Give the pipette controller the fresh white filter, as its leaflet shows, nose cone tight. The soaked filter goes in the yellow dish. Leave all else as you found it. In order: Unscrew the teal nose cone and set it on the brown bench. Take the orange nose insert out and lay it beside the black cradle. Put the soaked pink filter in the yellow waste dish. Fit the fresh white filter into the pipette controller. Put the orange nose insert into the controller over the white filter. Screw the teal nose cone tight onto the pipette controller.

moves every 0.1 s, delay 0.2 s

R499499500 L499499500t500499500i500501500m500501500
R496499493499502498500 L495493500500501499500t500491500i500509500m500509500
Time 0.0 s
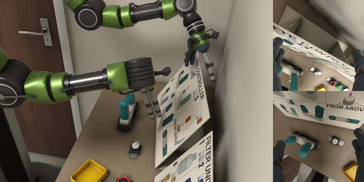C537 R515646434524591532519528406126t500425646i512574647m488574647e418608399 L562640465517598493538487409126t500575645i512426647m488426647e460599498

R492499483497505494500 L490483501501502497500t500488500i500512500m500512500
R485500468495508491500 L477480508502504493500t500489500i500511500m500511500
R479499453494510489500 L462484519504506488500t500492500
R475499442493512487500 L451497531505509484500t500493501i500505501m500505501
R473499437492514485500 L446510538506510481500t500498500i500503500m500503500
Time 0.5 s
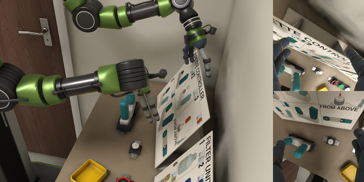C537 R513646427532591528515524404126t500425646i512574647m488574647e413610398 L558635467521598494535487407106t500562646i512439647m488439647e458601498

R473500436492515484500 L445522541507511480500t500495500i500504500m500504500
R474501435491516484500 L447531541507511480500t500484501i500512501m500512501
R475501435491516484500 L450538539507512480500t500498500i500502500m500502500
R475501435490516484500 L453544536508512479500t500490500i500509500m500509500
R475500436491515484500 L456548532508512479500t500508499i500495499m500495499
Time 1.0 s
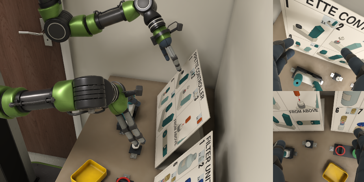C537 R503646401554583509499512401126t500425646i512574647m488574647e391617396 L537642483546589497517488402085t500550647i512448648m488448648e428615505

R475501438491514485500 L460551529507511480500t500507499
R478500446492513487500 L467546524507511480500
R482501457493511488500 L473538520507510481500
R488500472495509491500 L481524514505508485500
R494500485 L489513508503505491500
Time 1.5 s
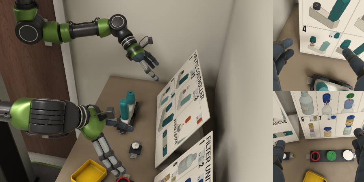C537 R493646373571569486479502402126t500425646i512574647m488574647e372618401 L520662495571570495497497400095t500557646i512444647m488444647e396618505

R497500494
hold
L499499500
hold
hold
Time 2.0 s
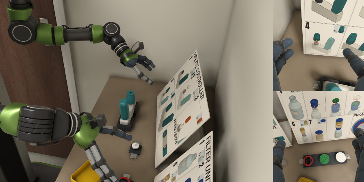C537 R492646369574565481475500403126t500425646i512574647m488574647e370618403 L518665497576565494492500400096t500557646i512444647m488444647e393617504

hold
R499498501
L498498500
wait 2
R498499500
hold
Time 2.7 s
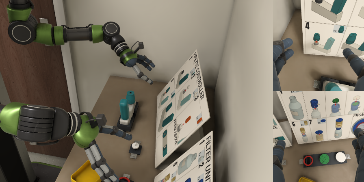C537 R492646369574565481475500403126t500425646i512574647m488574647e370618403 L518665497576565494492500400096t500557646i512444647m488444647e392617504

hold
B499499500
B491494500
B479485500
B467476500
R492498497500500499500 B460471500
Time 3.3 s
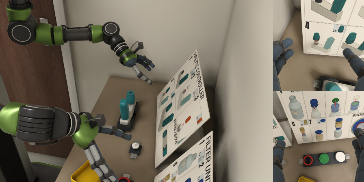C537 R490646369573565481475500403126t500425646i512574647m488574647e365618401 L516666497576565494492500400096t500557646i512444647m488444647e387617503

B458471500
B464475500
B475482500
B489492500
hold
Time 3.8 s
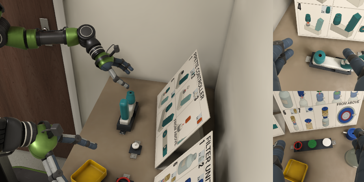C537 R465645360574564481475501403126t500425646i512574647m488574647e345618394 L491664488576564494492500400096t500557646i512444647m488444647e368617495

hold
hold
hold
hold
hold
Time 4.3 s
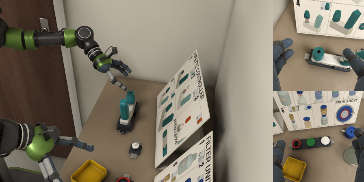C537 R466646360573565481475500403126t500425646i512574647m488574647e343618392 L492666488576565494492500400096t500557646i512444647m488444647e365617494

hold
hold
hold
hold
hold
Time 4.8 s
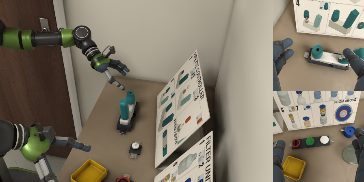C537 R464646359574565481475500403126t500425646i512574647m488574647e342618392 L490665487576565494492500400096t500557646i512444647m488444647e365617494

hold
L501502499502502506500t500497500i500503500m500503500
L504506499503505513500t500489500i500511500m500511500
L507509499505507519500t500489500i500511500m500511500
L508510499505508521500t500489500i500511500m500511500
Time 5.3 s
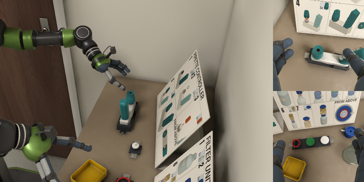C537 R464646359574565481475500403126t500425646i512574647m488574647e342618392 L490665487574567494491500400093t500555646i512445647m488445647e368618494

L508510499506508522500t500489500i500512500m500512500
L508509499506508523500t500489500i500512500m500512500
L508508499506508523500t500497500i500502500m500502500
L508508498506508524500t500488498i500509499m500509499
L508509498506508524500t500497499i500502499m500502499
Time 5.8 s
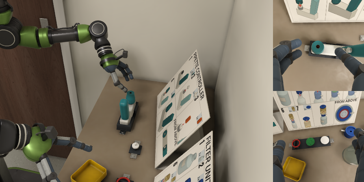C537 R464646359574565481475500403126t500425646i512574647m488574647e342618392 L493670486553585492480503402060t500539646i512462647m488462647e382618497

L507510498506508523500t500488498i500510499m500510499
L506511498506508522500t500502501i500500501m500500501
L505512499505508521500i500499501m500499501
L503512499505507519500
L502514499504506516500
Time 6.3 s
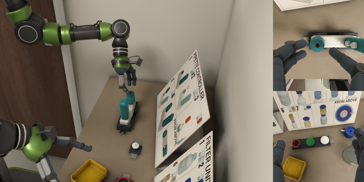C537 R464646359574565481475500403126t500425646i512574647m488574647e342618392 L496675485518598496467503406044t500530645i512469647m488469647e408613498

L500519499503504511500
L499525500
L499527500
L499524500
L499515500
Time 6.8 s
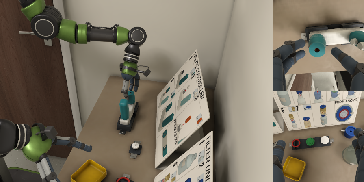C537 R464646359574565481475500403126t500425646i512574647m488574647e342618392 L497684485500600500460500408049t500534646i512467647m488467647e420607498

hold
L499502500
Lt500495500i500505500m500505500
Lt500488500i500512500m500512500
Lt500493499i500505499m500505499
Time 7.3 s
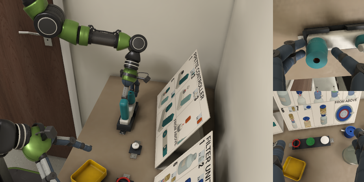C537 R464646359574565481475500403126t500425646i512574647m488574647e342618393 L497689485500600500460500408049t500534646i512467647m488467647e421607498

Lt500497500i500503500m500503500
Lt500497499i500503499m500503499
Lt500487496i500511497m500511497
Lt500478492i500518495m500517495
Lt500475490i500520494m500519494
Lm500519494
hold
Lt500477491
hold
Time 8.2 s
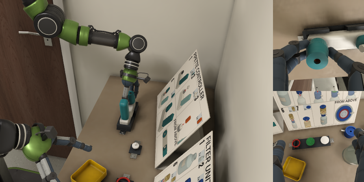C537 R464646359574565481475500403126t500425646i512574647m488574647e342618392 L497689485500600500460500408030t500524645i512476646m488476646e421607498

hold
L499498500500489500500
L500498500500476500500
L500499500500460500500
L500499500500448499500
L500498500499440499500
L500498500499437499500
